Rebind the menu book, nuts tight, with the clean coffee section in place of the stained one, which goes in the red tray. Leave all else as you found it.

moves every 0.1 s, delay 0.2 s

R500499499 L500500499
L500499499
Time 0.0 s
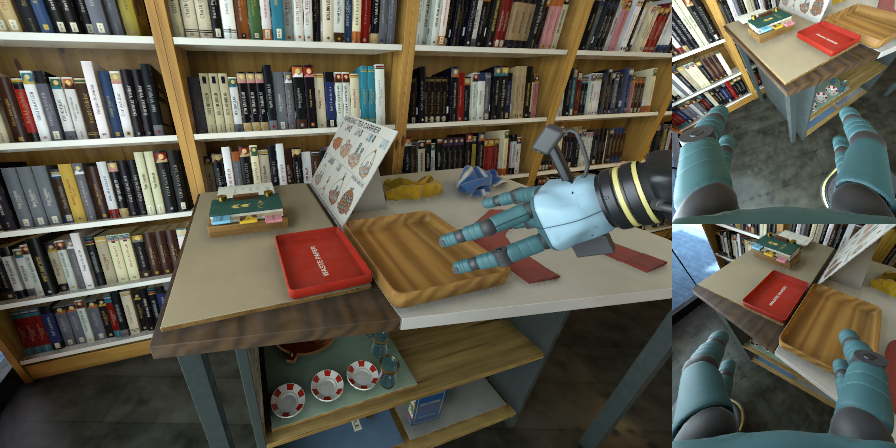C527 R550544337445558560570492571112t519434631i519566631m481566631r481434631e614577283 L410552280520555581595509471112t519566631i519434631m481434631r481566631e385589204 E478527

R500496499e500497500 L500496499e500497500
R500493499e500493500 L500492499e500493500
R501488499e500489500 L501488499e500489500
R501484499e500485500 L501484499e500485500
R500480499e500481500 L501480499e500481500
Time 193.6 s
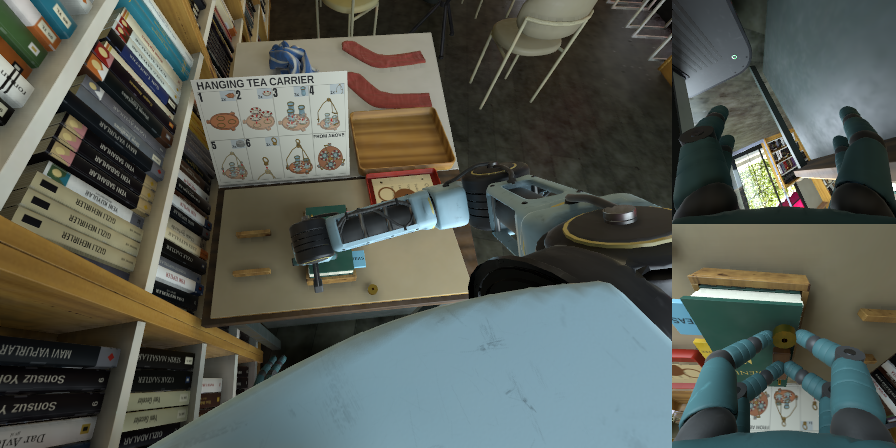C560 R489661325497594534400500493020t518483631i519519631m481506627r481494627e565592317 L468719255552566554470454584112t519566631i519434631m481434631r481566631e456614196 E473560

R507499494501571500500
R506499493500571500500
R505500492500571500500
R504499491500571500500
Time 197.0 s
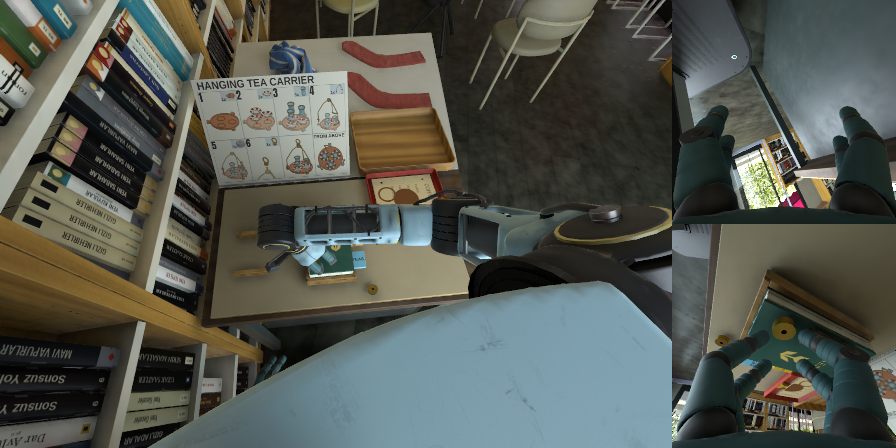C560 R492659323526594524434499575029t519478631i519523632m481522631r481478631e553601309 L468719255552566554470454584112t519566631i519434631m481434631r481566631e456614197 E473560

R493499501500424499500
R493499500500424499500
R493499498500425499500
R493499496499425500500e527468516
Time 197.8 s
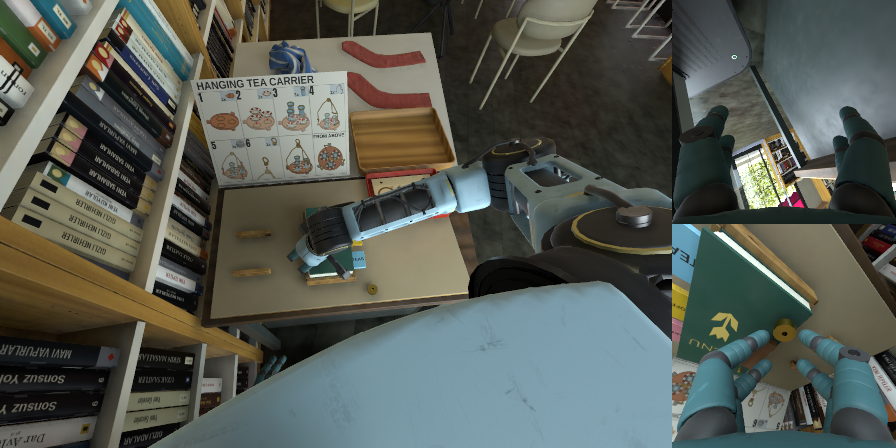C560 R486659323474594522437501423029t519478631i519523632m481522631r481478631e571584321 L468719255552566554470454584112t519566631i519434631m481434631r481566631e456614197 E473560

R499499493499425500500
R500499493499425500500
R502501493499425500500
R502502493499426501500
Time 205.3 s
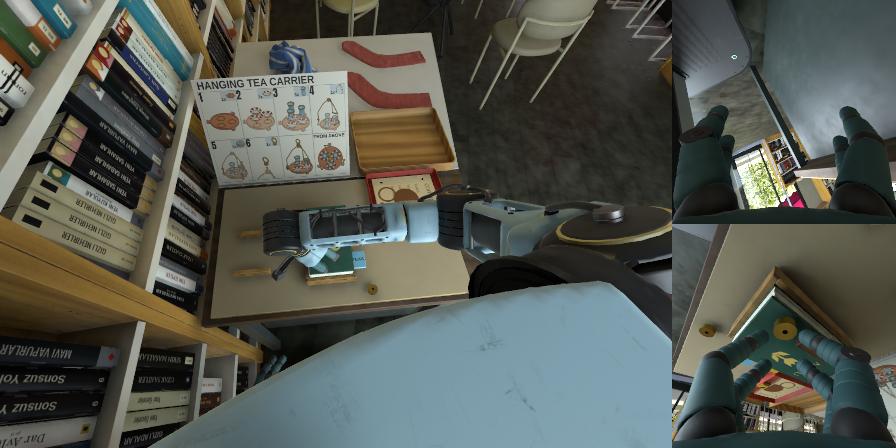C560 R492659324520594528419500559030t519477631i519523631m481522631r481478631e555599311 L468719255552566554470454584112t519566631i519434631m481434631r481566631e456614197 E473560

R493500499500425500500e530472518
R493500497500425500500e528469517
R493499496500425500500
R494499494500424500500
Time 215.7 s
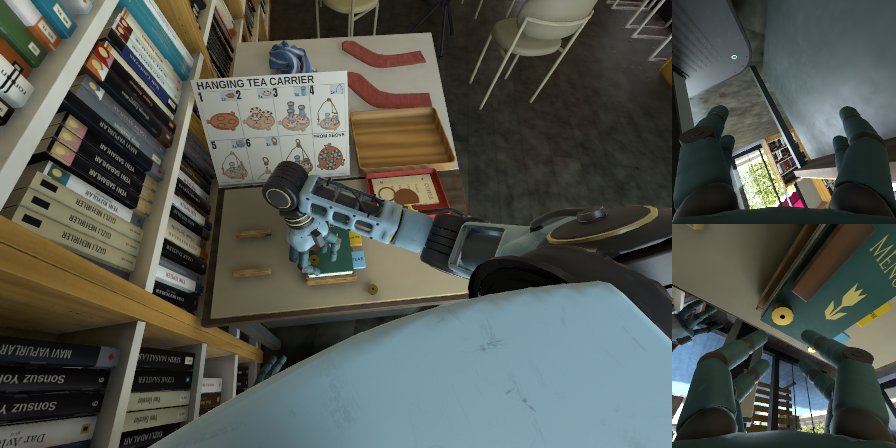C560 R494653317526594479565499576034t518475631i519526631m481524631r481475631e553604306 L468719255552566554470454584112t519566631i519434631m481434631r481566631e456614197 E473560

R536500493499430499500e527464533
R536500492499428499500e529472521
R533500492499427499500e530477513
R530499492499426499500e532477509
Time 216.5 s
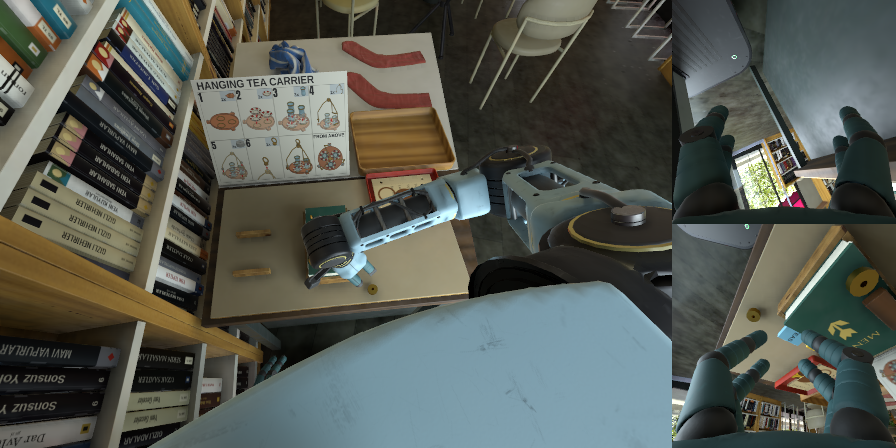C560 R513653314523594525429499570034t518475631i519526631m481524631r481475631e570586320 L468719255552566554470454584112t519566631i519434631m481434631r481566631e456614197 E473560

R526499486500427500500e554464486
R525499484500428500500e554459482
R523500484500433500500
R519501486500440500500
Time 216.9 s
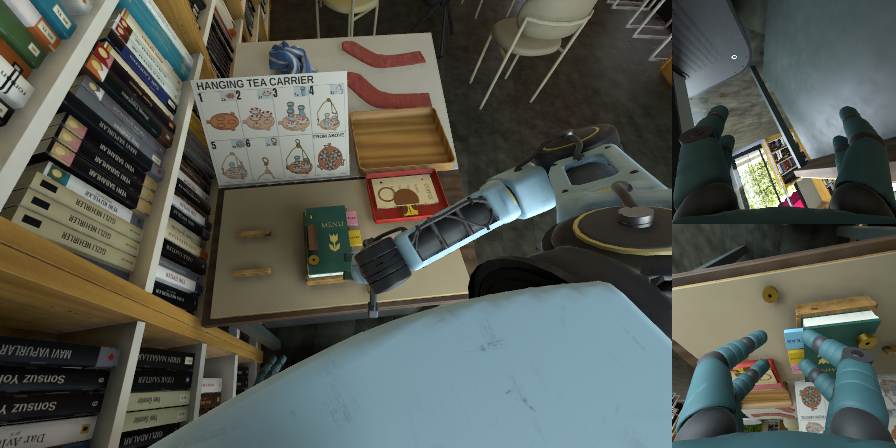C560 R521653311497594534400500493034t518475631i519526631m481525631r481475631e587576318 L468719255552566554470454584112t519566631i519434631m481434631r481566631e456614197 E473560

R513509491500452500500
R507519495500465500500
R500533501500479500500
R496541504
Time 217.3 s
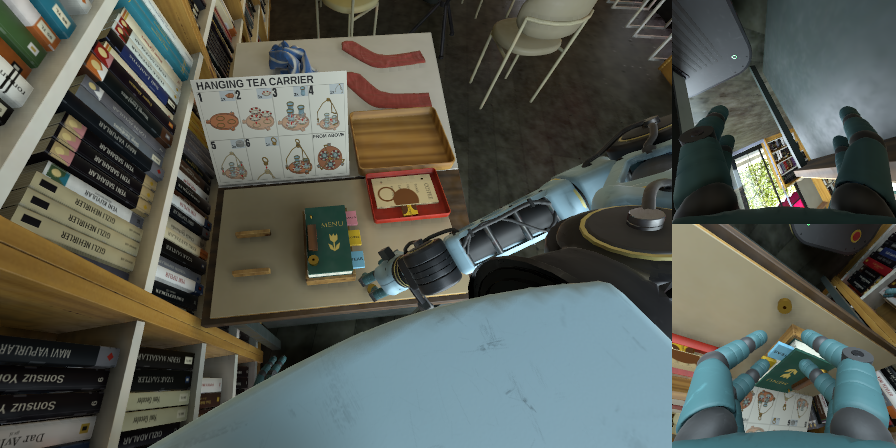C560 R526654307477594526425500433034t518475631i519525631m481525631r481475631e601564311 L467719255552566554471454584112t519566631i519434631m481434631r481566631e456614197 E473560

R494539505500496499500
R494530504
R496517502
R498508500
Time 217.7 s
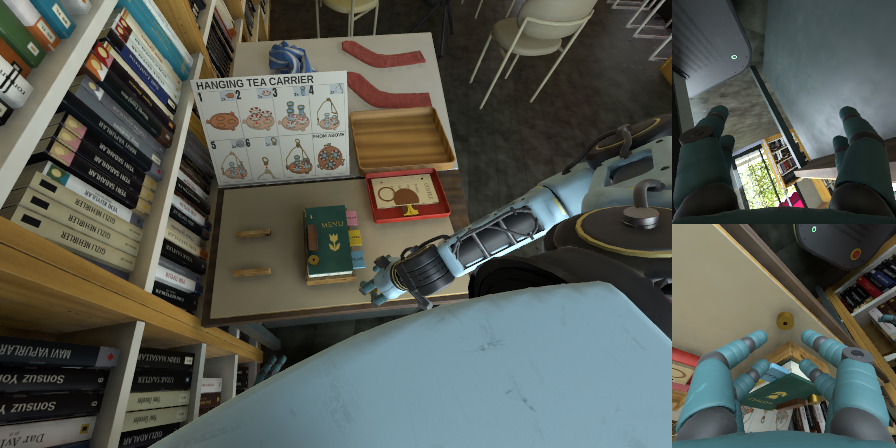C560 R526667308474594522435500424034t518475631i519525631m481525631r481475631e599568313 L468719255552566554471454584112t519566631i519434631m481434631r481566631e456614196 E473560

hold
hold
hold
hold
hold
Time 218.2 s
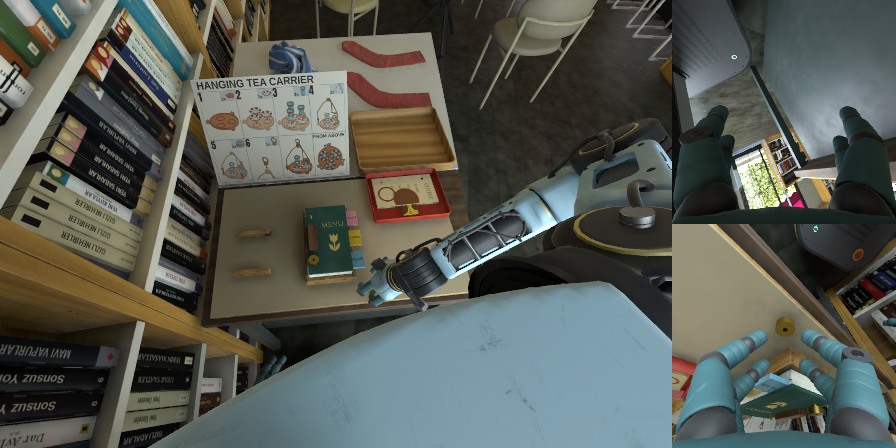C560 R525670308474594522435500424034t518475631i519525631m481525631r481475631e596571314 L468719255552566554471454584112t519566631i519434631m481434631r481566631e456614196 E473560

hold
hold
R499499500
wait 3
R498505500
R496510501
R494515502
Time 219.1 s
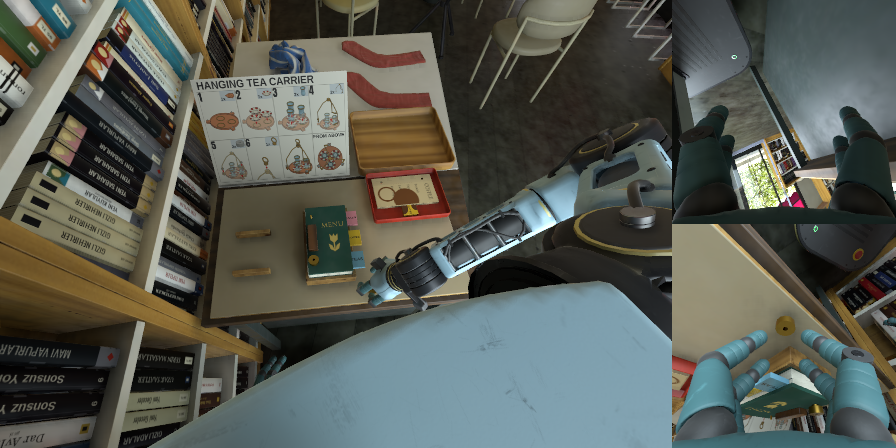C560 R525670309474594522435500424034t518475631i519525631m481525631r481475631e596571314 L468719255552566554471454584112t519566631i519434631m481434631r481566631e456614196 E473560

R493517504
R494516503500500501500
R495513502
R497507501
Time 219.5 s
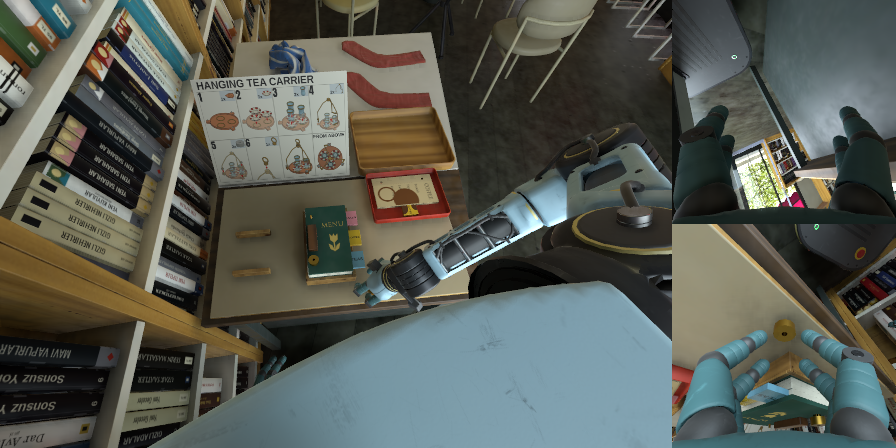C560 R523675310474594522435500424034t518475631i519525631m481525631r481475631e593573315 L468719255552566554471454584112t519566631i519434631m481434631r481566631e456614196 E473560

hold
hold
hold
Rt500510500i500489500m500490500r500510500
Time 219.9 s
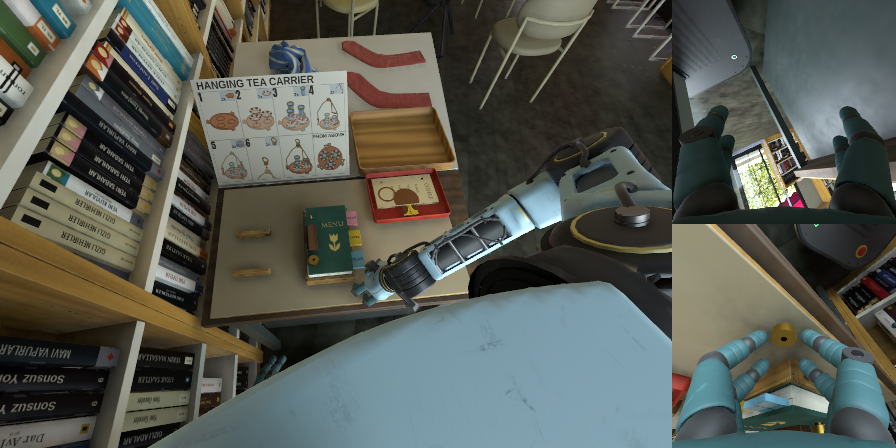C560 R522678310473594522435500424034t518475631i519525631m481525631r481475631e591576315 L468719255552566554471454584112t519566631i519434631m481434631r481566631e456614196 E473560

Rt500504499i500493498m500494499r500506498
Rt500510497i500485495m500486496r500515495
Rt500509497i500486495m500487496r500514495
Rt500507498i500491497m500492497r500509497
Ri500491498r500504500
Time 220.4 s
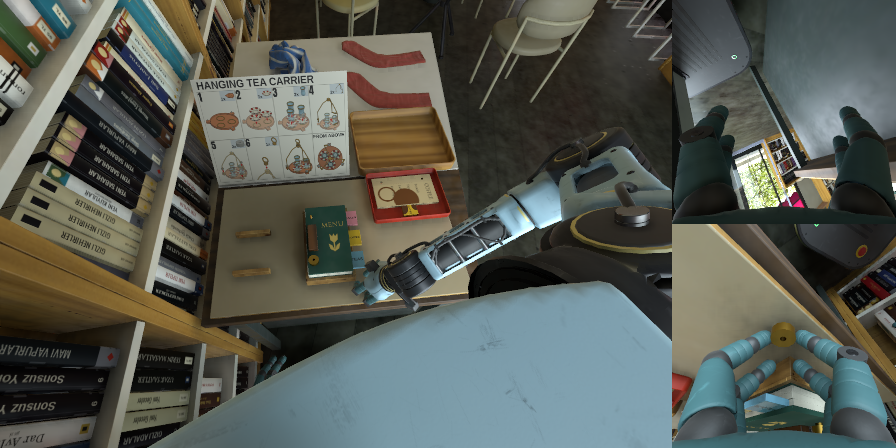C560 R522678310473594522435500424021t518481630i519518630m481516629r481485629e591576315 L468719255552566554471454584112t519566631i519434631m481434631r481566631e456614196 E473560

Rm500499500
Rt500508498i500489497m500498500r500502500
R501496498i500488496
R503490497t500509498i500487496m500497500r500503499
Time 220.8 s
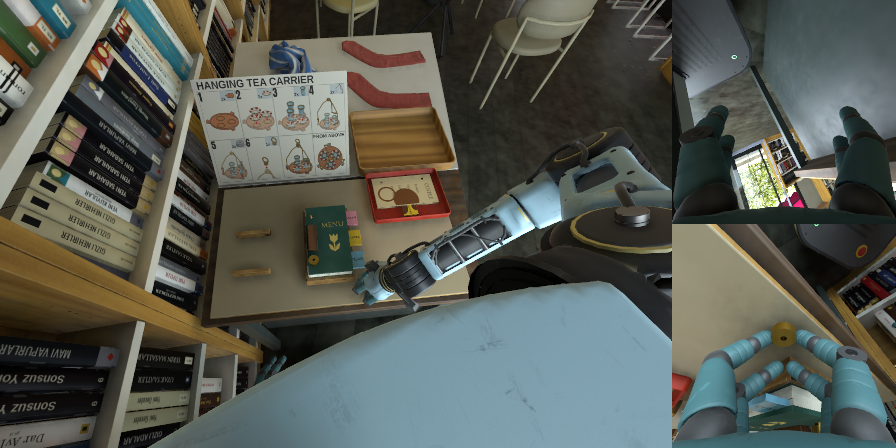C560 R522678310473594522435500424021t518482630i519518630m481510627r481492627e591576315 L468719255552566554471454584112t519566631i519434631m481434631r481566631e456614196 E473560

R506479494i500486495m500497499r500503499
R510466491t500509497i500485495e518478495
R512455488m500497499r500503499
R512448488t500511496i500482494m500495498r500505498
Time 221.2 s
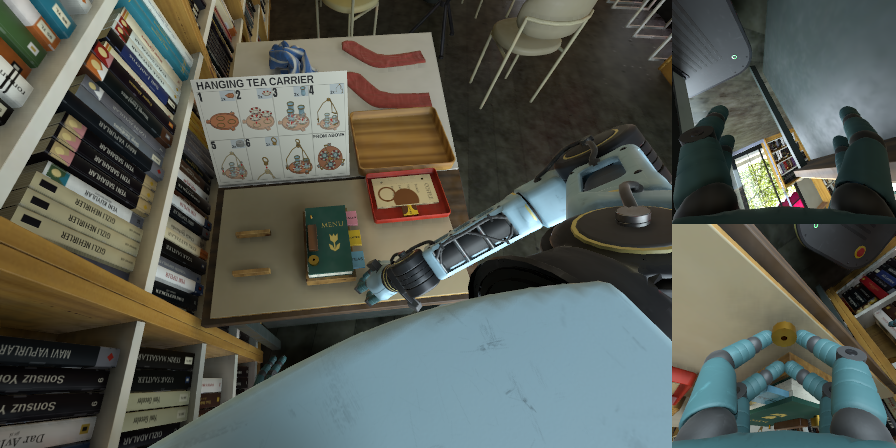C560 R523674309473594522435500424020t518482631i519519630m481508627r481494627e593574315 L468719255552566554470454584112t519566631i519434631m481434631r481566631e456614196 E473560

R507451492500498500500t500513495i500480492m500493496r500507496
R500460499500495500500t500514494i500477490m500490495r500509495
R489474510500488500500t500516494i500475489m500489494r500511494
R479487520500480499500i500475488m500489494r500511494
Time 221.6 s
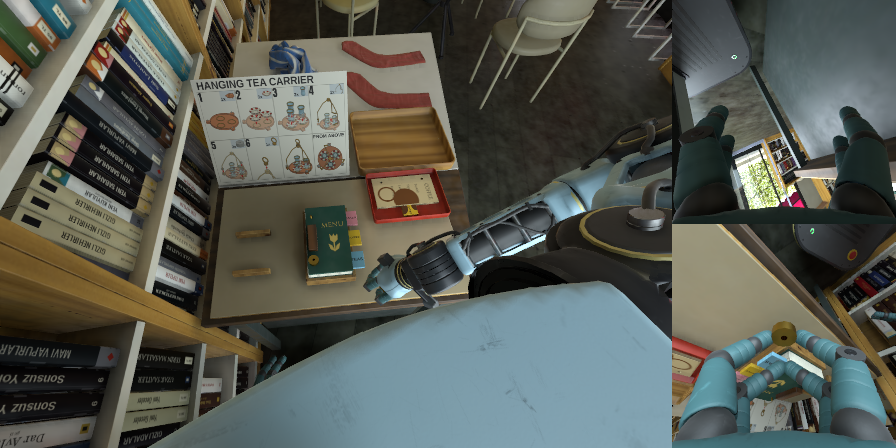C560 R527658306473594522436500423019t518483630i519518631m481507627r481494627e601564311 L467719255552566554470454584112t519566631i519434631m481434631r481566631e456614197 E473560

R468496531500471499500
R460499538500464500500
R455500544500459501500
R452499546500457501500e457493536
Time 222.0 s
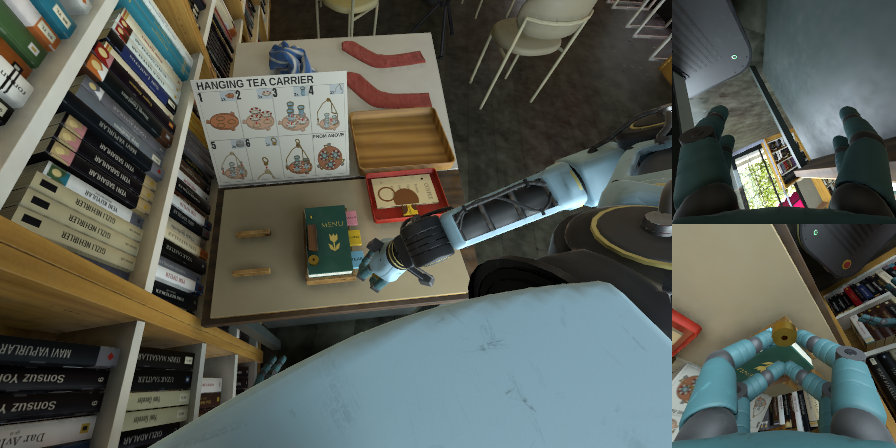C560 R520654313470594515456500410019t518483630i519518631m481506626r481495626e601561312 L467719255552566554471454584112t519566631i519434631m481434631r481566631e456614197 E473560

R452499547501456501500
R453499547501456500500
R454499547501456500500
R454499547501456500500
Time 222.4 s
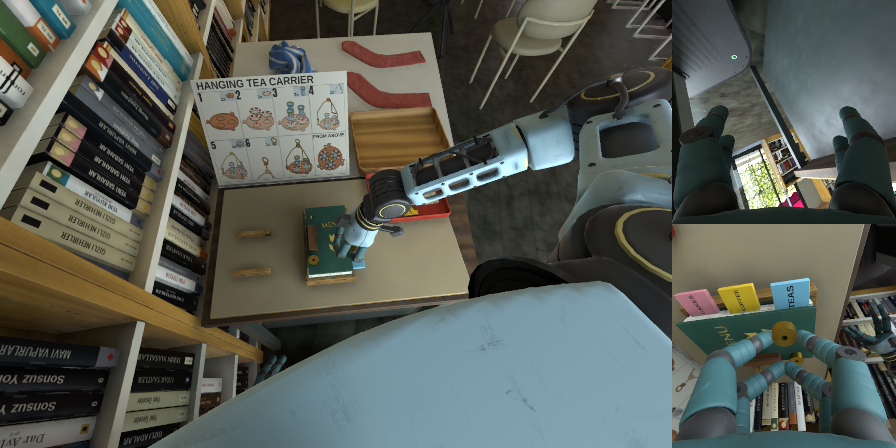C560 R504654328466594498503500400019t518483630i519518631m481506626r481495626e588560323 L468719255552566554471454584112t519566631i519434631m481434631r481566631e456614196 E473560

R456498543500458501500
R461498538500462501500
R469498530500469501500
R477499521501477501500
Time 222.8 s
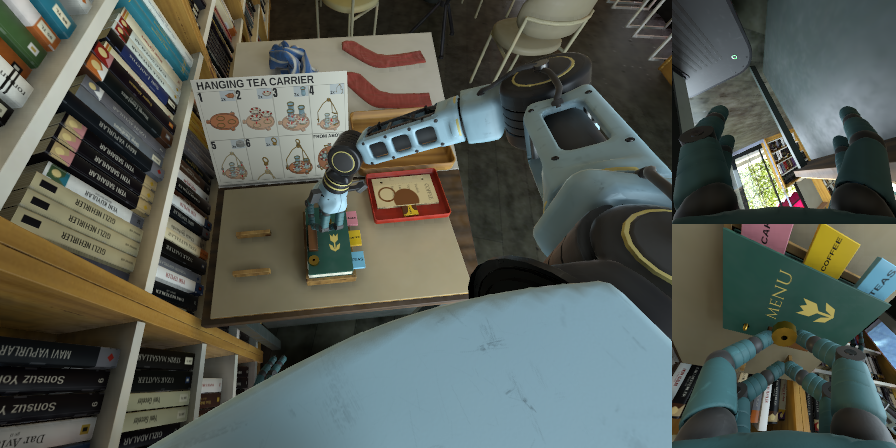C560 R490654343471594483550499414019t518483630i519518631m481506626r481495626e569561331 L468719254552566554471454584112t519566631i519434631m481434631r481566631e456614196 E473560

R486499513501486501500
hold
hold
hold
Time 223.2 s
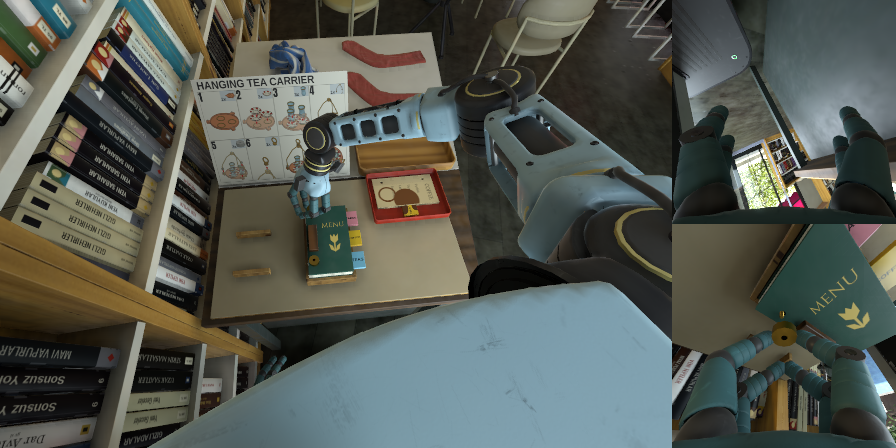C560 R483654350476594475571500429019t518483630i519518631m481506626r481495626e556565332 L468719254552566554470454584112t519566631i519434631m481434631r481566631e457614196 E473560

hold
R499502498
R498506497
R498509497
R499511498
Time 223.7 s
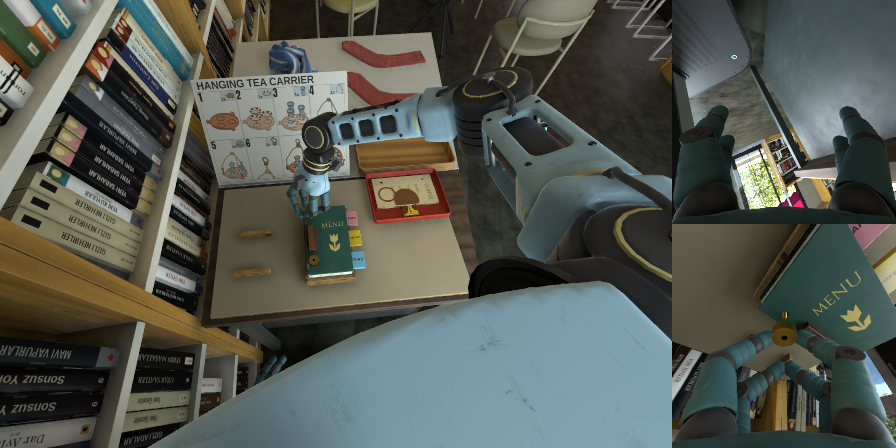C560 R482654351476594476571500430019t518483630i519518631m481506626r481495626e555565332 L468719254552566554470454584112t519566631i519434631m481434631r481566631e456614196 E473560

R500511499
R500509499
R500507499
R500505499
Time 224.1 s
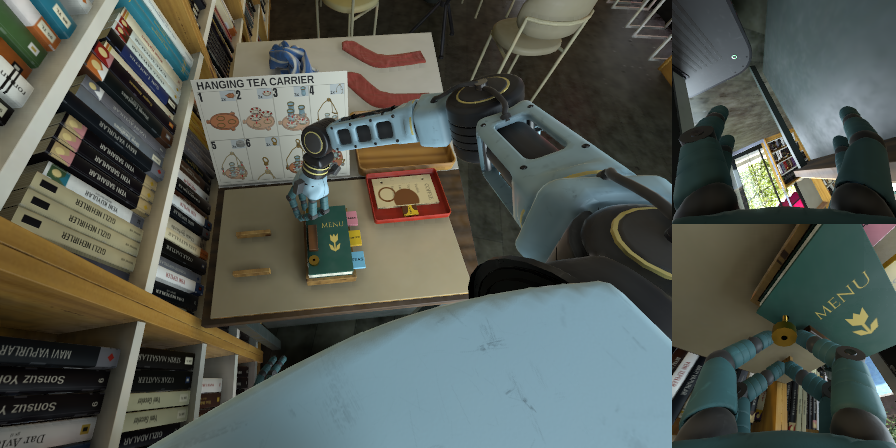C560 R482658350476594476571500430019t518483630i519518631m481506626r481495626e553568332 L468719254552566554470454584112t519566631i519434631m481434631r481566631e456614196 E473560

hold
R501502500
R500501500
R500501499
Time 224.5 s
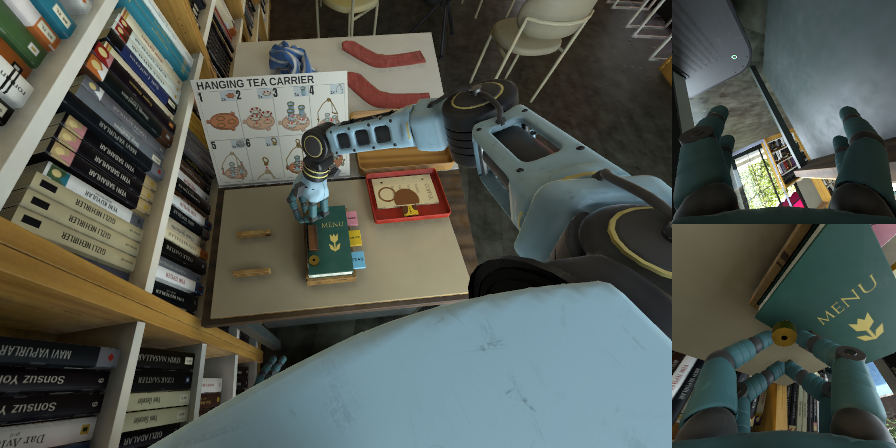C560 R482660350476594476571500430019t518483630i519518631m481506626r481495626e553569331 L468719254552566554470454584112t519566631i519434631m481434631r481566631e456614196 E473560

R499501499
R500502498
R500502499
R500502499
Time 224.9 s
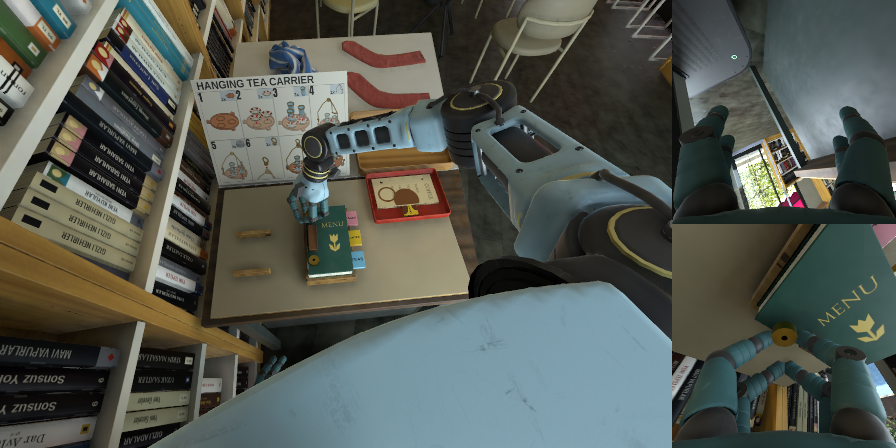C560 R482660350476594476571500430018t518483630i519518631m481506626r481495626e552569331 L468719255552566554470454584112t519566631i519434631m481434631r481566631e456614196 E473560

R500502499
Re496498501
hold
R500500499
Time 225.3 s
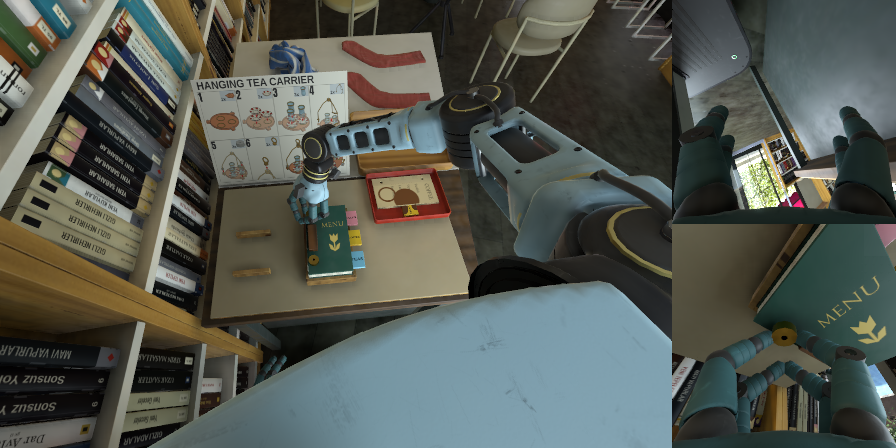C560 R482661350476594476571500430018t518483630i519518631m481506626r481495626e552570331 L468719254552566554470454584112t519566631i519434631m481434631r481566631e456614196 E473560

hold
hold
R499500500500512500500
R498500502500526500500
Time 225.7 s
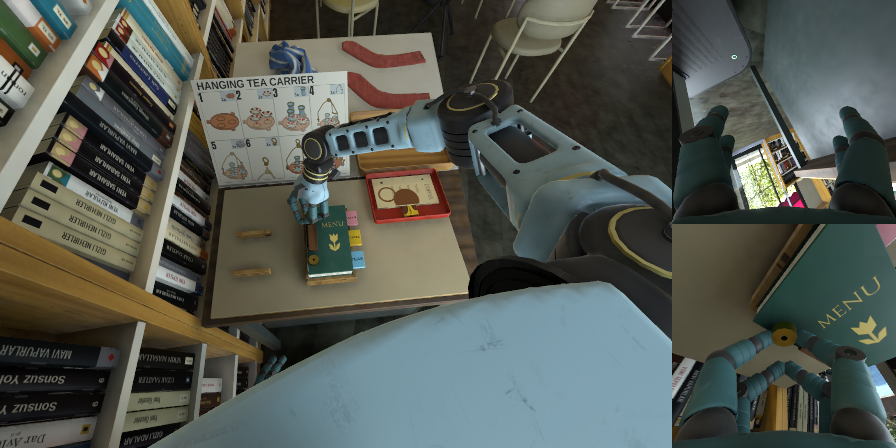C560 R482661350476594476571500430018t518483630i519518630m481506626r481495626e551569331 L468719255552566554471454584112t519566631i519434631m481434631r481566631e456614197 E473560

R498500505501546500500
R498500507501560500500e515486504
R499500508500569500500e509480505
R501500508500572501500e504486504
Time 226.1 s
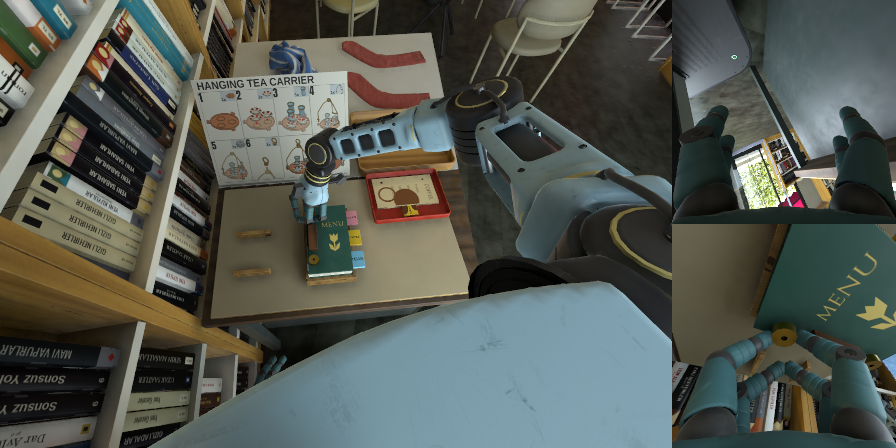C560 R481662352470594485545501411018t518483630i519518630m481506626r481495626e554568332 L468719255552566554470454584112t519566631i519434631m481434631r481566631e456614197 E473560

R503500508500574501500e503495501
R504500508500575502500e501505499
R506500507500576502500e497513497
R507500506501577501500e490516496
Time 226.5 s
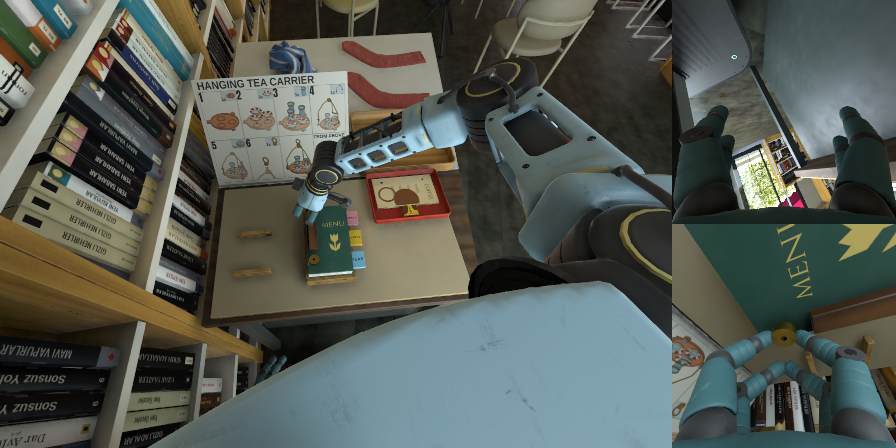C560 R481662355469594512466501406018t518483630i519518630m481506626r481495626e557563333 L468719255552566554470454584112t519566631i519434631m481434631r481566631e456614197 E473560

R509500504501577501500e484519495
R510500503501578500500e476517495
R510500500501577500500
R510499498501577500500
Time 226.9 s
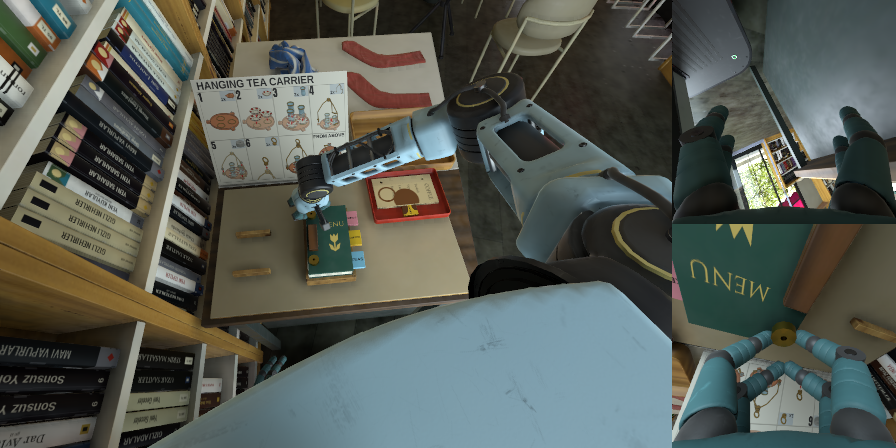C560 R484661358488594532406500465018t518483630i519517630m481506626r481495626e555567332 L468719255552566554471454584112t519566631i519434631m481434631r481566631e456614196 E473560

R510499495501577500500
R509500493500577500500e470516490
R508500491500577500500e470514489
R506499489500576500500e472512489
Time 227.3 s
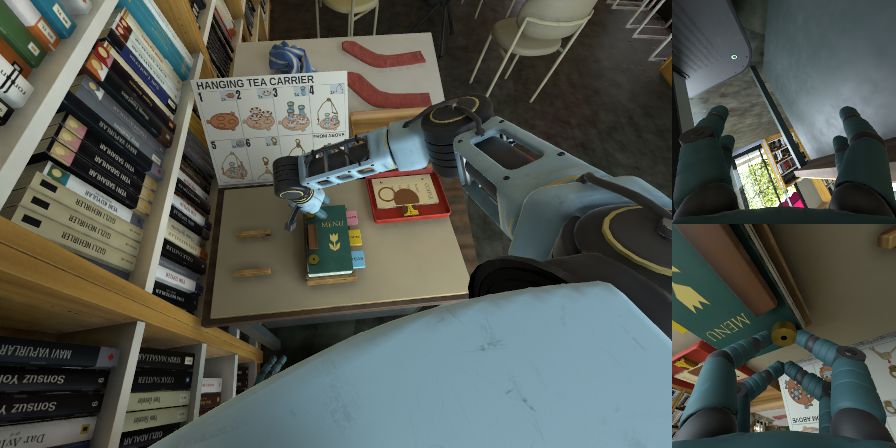C560 R488661358517594530413499549018t518483630i519517630m481506626r481495626e546573330 L468719255552566554470454584112t519566631i519434631m481434631r481566631e457614196 E473560

R504499488500576500500e475512489
R502500488500576500500e479510489
R499499488501576500500
R497500489501576500500
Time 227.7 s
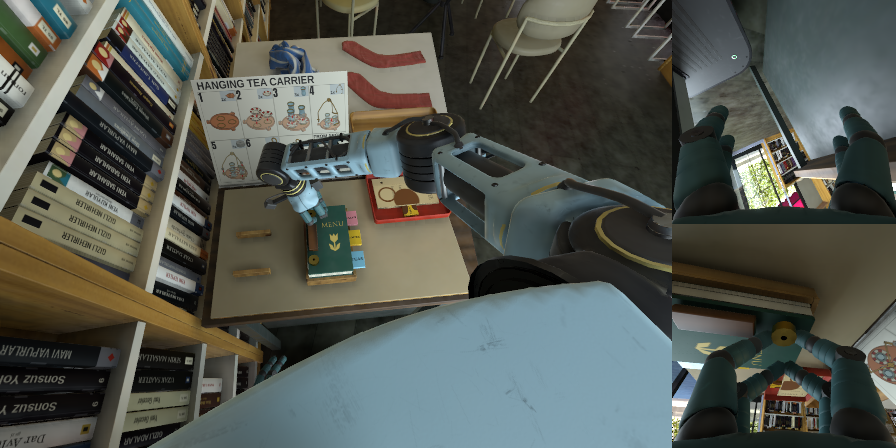C560 R490661354533594506482500598018t518483630i519517630m481506626r481495626e537578326 L468719255552566554470454584112t519566631i519434631m481434631r481566631e457614196 E473560

R495500490501575500500
R493500491500575500500
R492499493500575500500e516506501
R491500495500574500500e525507502
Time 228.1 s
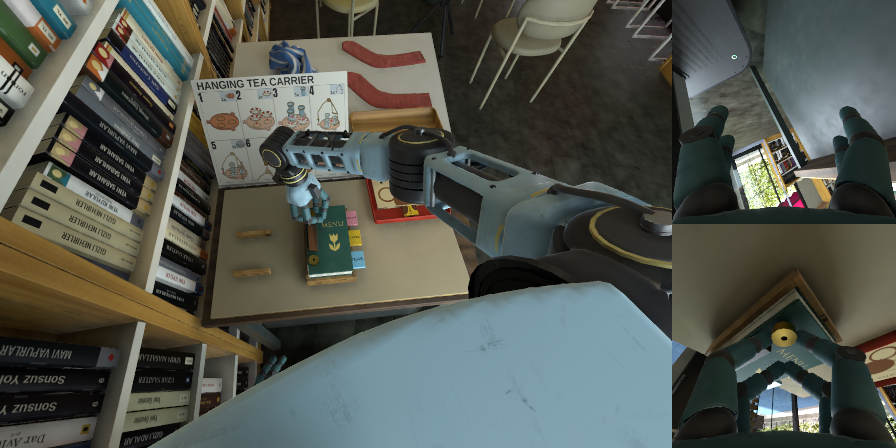C560 R488662350524594476572500570018t518483630i519518630m481506626r481495626e534581323 L468719255552566554471454584112t519566631i519434631m481434631r481566631e456614196 E473560

R492499497500565500500e529506503
R493499498500552500500
R496499499500533500500
hold
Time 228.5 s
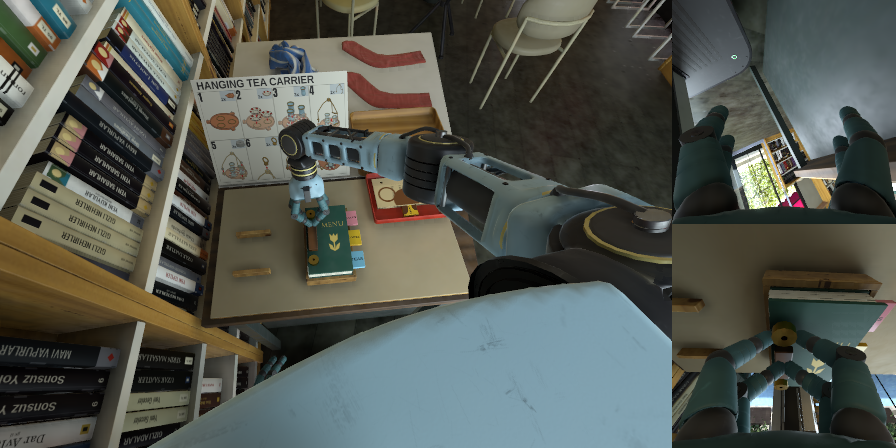C560 R485661349503594466600500507018t518483630i519518630m481506626r481495626e540583324 L468719254552566554470454584112t519566631i519434631m481434631r481566631e456614196 E473560

hold
hold
hold
hold
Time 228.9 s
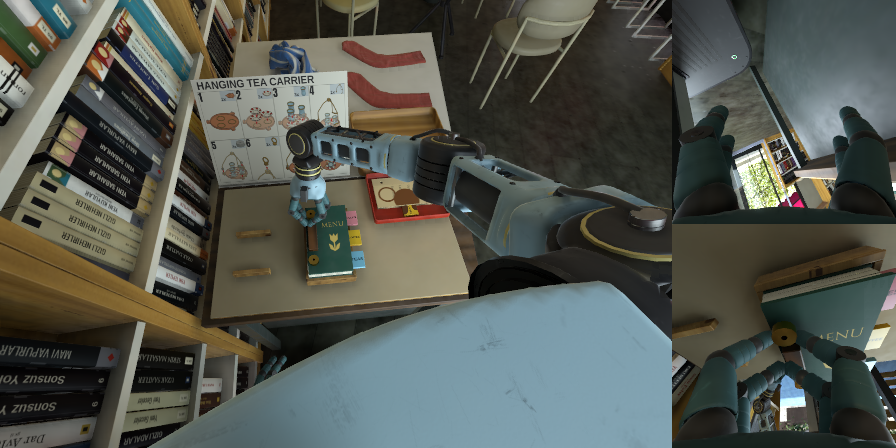C560 R484662349496594466599500486018t518483630i519518630m481506626r481495626e544584324 L468719254552566554470454584112t519566631i519434631m481434631r481566631e456614196 E473560

hold
hold
hold
R501500499500501500500
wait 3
R501498500500499500500t500509497i499486495m500494497r500506497
R502497502500497500500t500501500i500499500m500499500r500501500
R503494502500487500500t500498500i500502500m500502500r500498500
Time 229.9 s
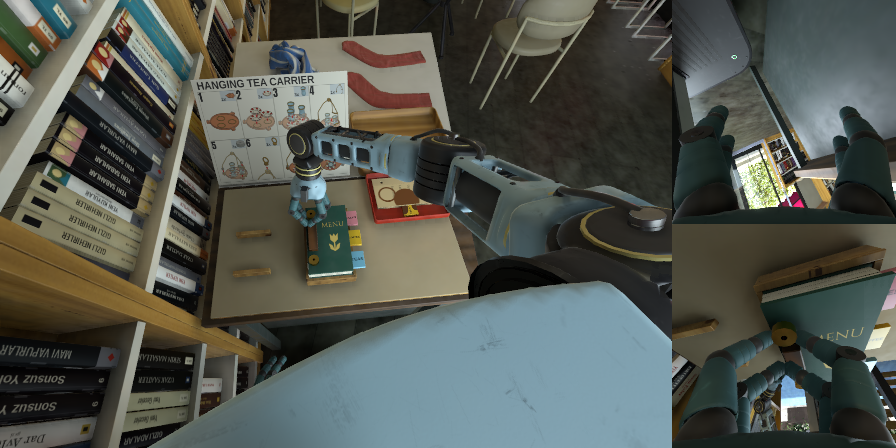C560 R485662349495594466599500485018t518483630i519518630m481506626r481495626e545584324 L468719254552566554470454584112t519566631i519434631m481434631r481566631e457614196 E473560

R503491501500474500500t500496500i500504500m500504500r500496500
R505491500501455500500m500504500r500496500
R506492500500439500500
R507495501500429500500m500506502r500493502
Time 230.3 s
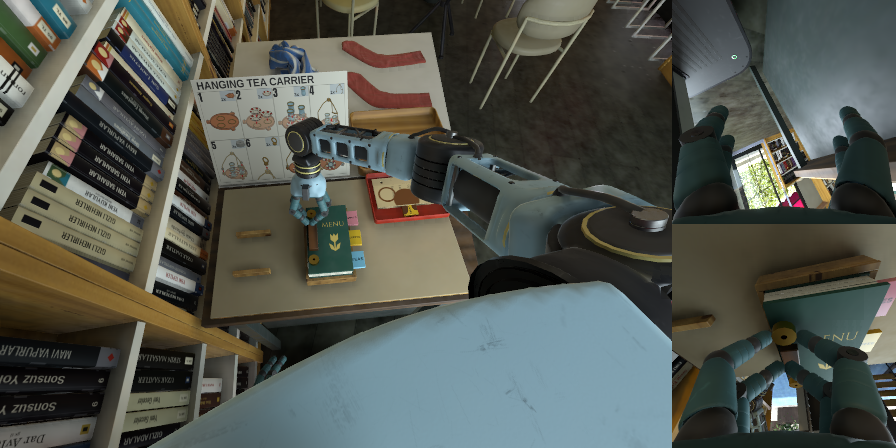C560 R485660349501594466600500503025t518480631i519521631m481509627r481492627e541582324 L468719254552566554470454584112t519566631i519434631m481434631r481566631e456614196 E473560

R507497503500426499500t500499500m500508503r500491503e479490500
R506498505500425499500m500509503r500490503e488490501
R505499506500424499500m500508502r500492502e496491504
R503499507500424499500m500505502r500494502e505492505
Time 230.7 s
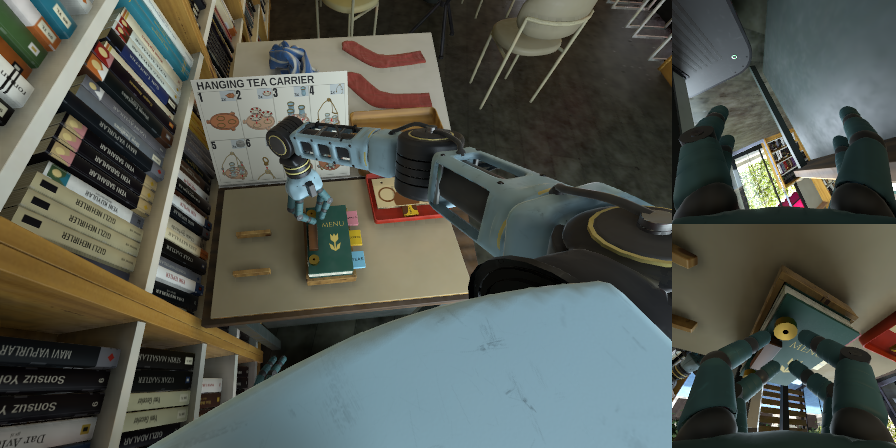C560 R488659350522594475576500565028t518479631i519522631m481514628r481486628e535580324 L468719254552566554470454584112t519566631i519434631m481434631r481566631e457614196 E473560

R502499507500424500500m500504501e512492508
R501499507499425499500e518492508
R499500506499425499500t500499500e521488510
R497500505499425499500
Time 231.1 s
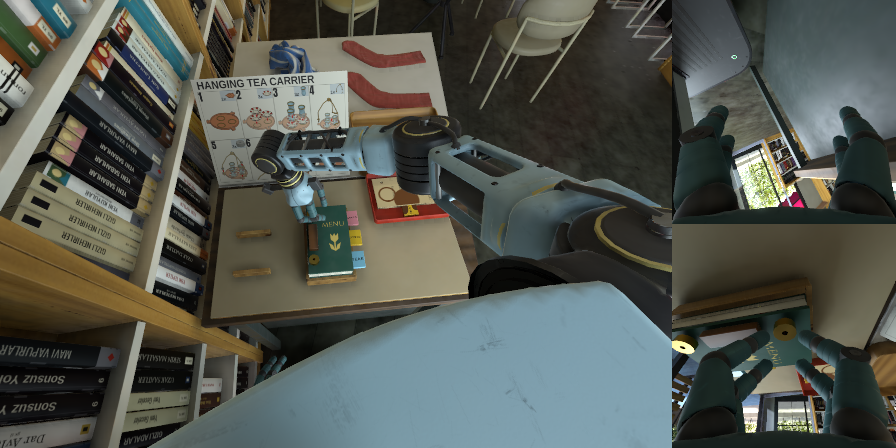C560 R489658353534594501499499600028t518478631i519523631m481521631r481478631e536577326 L468719254552566554470454584112t519566631i519434631m481434631r481566631e457614196 E473560

R496500505500424500500
R495499503499424500500
R494499502500425500500e530483509
R493500500500425499500
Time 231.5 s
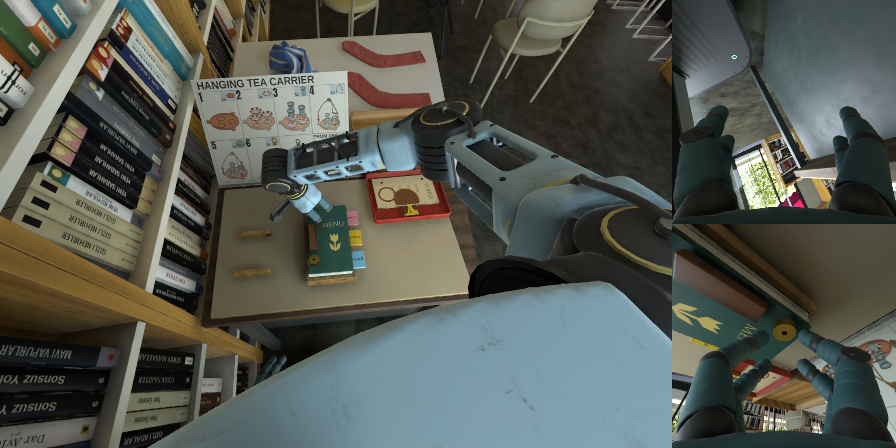C560 R488659357519594529416500555029t518477631i519523631m481523631r481478631e547572330 L468719255552566554470454584112t519566631i519434631m481434631r481566631e457614196 E473560

R492500499500425500500
R493499497499424500500
R493499495499424500500e520482504
R494499495500424500500
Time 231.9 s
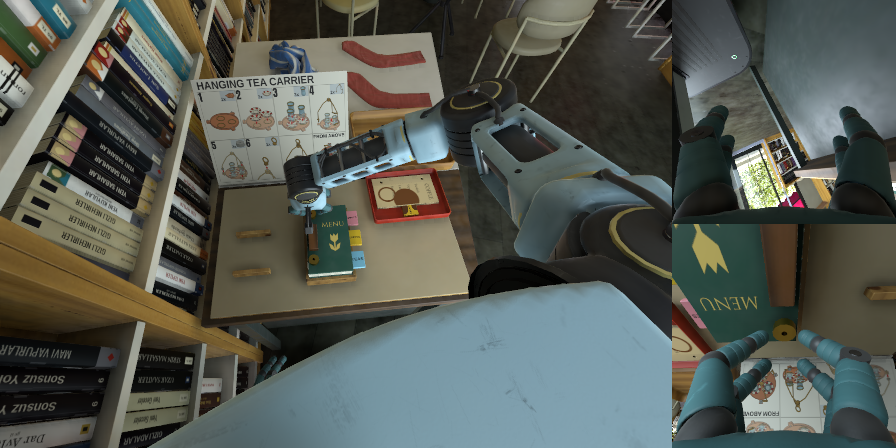C560 R485659357494594534402500483029t518477631i519523631m481523631r481478631e554568332 L468719255552566554470454584112t519566631i519434631m481434631r481566631e456614196 E473560

R495499494500425500500
R497499494500426500500
R498499493500427500500
R499500493500426501500
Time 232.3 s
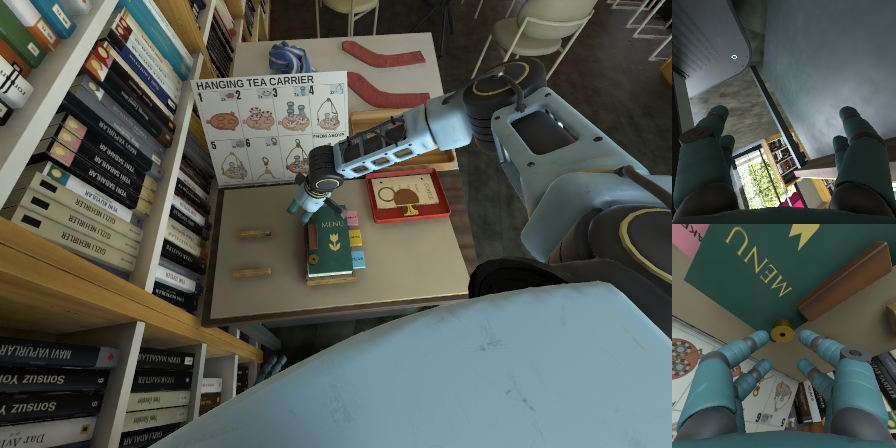C560 R482659355471594517450500414029t518477631i519523631m481523631r481478631e559563333 L468719255552566554470454584112t519566631i519434631m481434631r481566631e456614196 E473560

R500502491500426501500
R501505491499435501500
R501507492499447501500e478515496
R501506495500466501500
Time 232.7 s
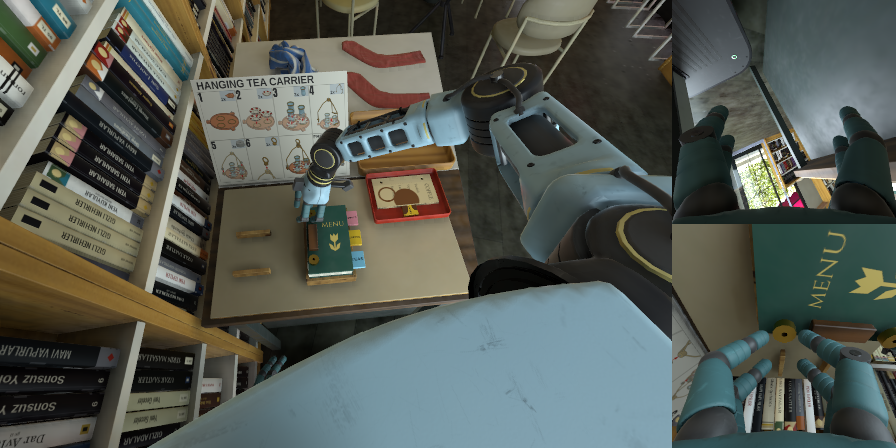C560 R482659353469594490530500405029t518477631i519523631m481523631r481478631e558565332 L468719254552566554470454584112t519566631i519434631m481434631r481566631e456614196 E473560

R501503497
hold
hold
R501499499500500500500
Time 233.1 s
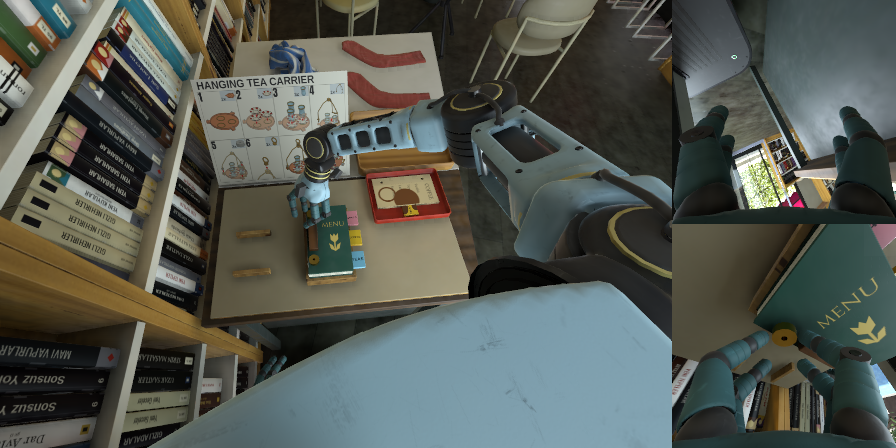C560 R483661351476594476571500429029t518477631i519523631m481523631r481478631e553569331 L468719254552566554470454584112t519566631i519434631m481434631r481566631e457614196 E473560

hold
hold
Rt500504500i500496500m500496500r500505500
R500499500500501500500
R500499500500502500500t500504500m500496500r500505500
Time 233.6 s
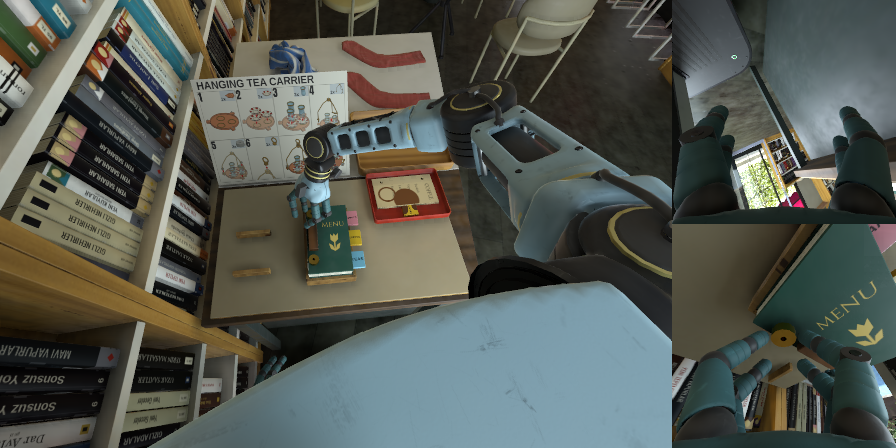C560 R483661351476594476572500430029t518477631i519523631m481523631r481478631e552569331 L468719254552566554470454584112t519566631i519434631m481434631r481566631e456614196 E473560

R500499500500503500500t500504500i500496500m500496500r500505500
R500500500500509500500t500499500i500501500m500496500
R500500501500518500500t501500500i500499500m500500501r500501500
R499500503501536500500t500505498i500492497m500494498r500507497
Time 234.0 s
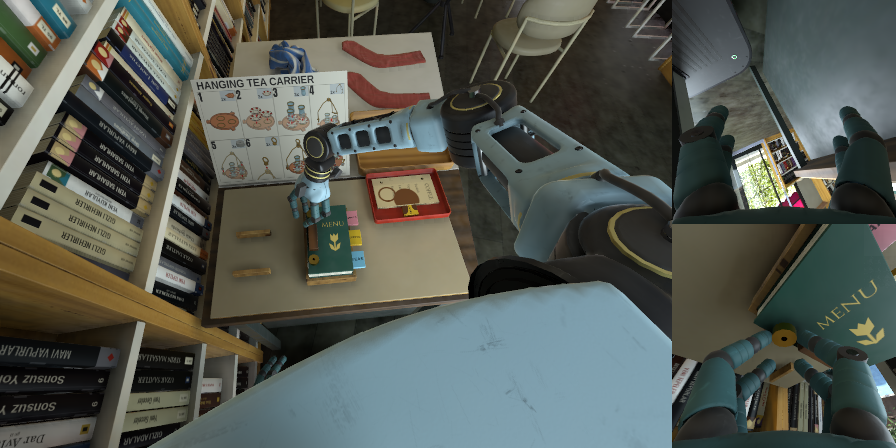C560 R483661351476594476570500429023t518481631i519520631m481519631r481483631e552569331 L468719254552566554470454584112t519566631i519434631m481434631r481566631e456614196 E473560

R498499505501553500500t500511497i500484495m500487495r500514494e514486504
R499499506501565500500t500514495i500479492m500482492r500518492
R500499506500570501500t500512496
R501499506500571501500t500512496i500479492m500491496
